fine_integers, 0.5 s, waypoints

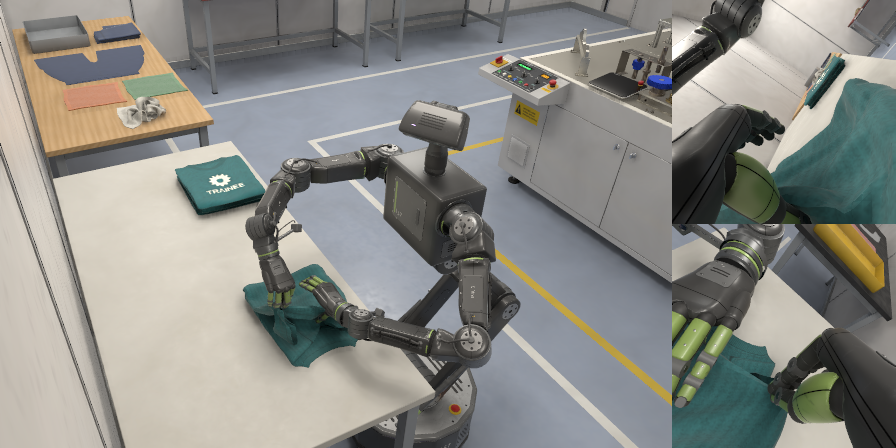R 537 61 145, 1 -4 -100, -7 100 -4, 0, tips 16 45 124, 22 50 126, 7 52 127, -13 47 121, -28 49 109. L 432 36 78, 32 -63 -71, 10 77 -63, 96, tips 15 9 124, 21 -102 125, 4 -103 125, -13 -104 122, -28 -102 104. Base. Camera 984 1186 1274, -39 -72 -58, -89 46 2
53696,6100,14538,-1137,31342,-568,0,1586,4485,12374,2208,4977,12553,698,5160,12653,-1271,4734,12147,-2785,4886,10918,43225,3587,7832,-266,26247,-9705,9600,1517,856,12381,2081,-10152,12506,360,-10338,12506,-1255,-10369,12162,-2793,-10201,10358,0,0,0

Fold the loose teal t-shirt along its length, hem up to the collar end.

53706,6103,14540,-1151,31341,-515,0,2056,8260,10076,1797,2432,11231,480,3824,11885,-1267,4812,12192,-2781,4839,10913,43034,3481,6974,-344,26230,-9676,7386,1518,-380,12438,2078,-9094,12564,366,-9253,12532,-1249,-9341,12157,-2797,-10310,10297,-2,-34,-1
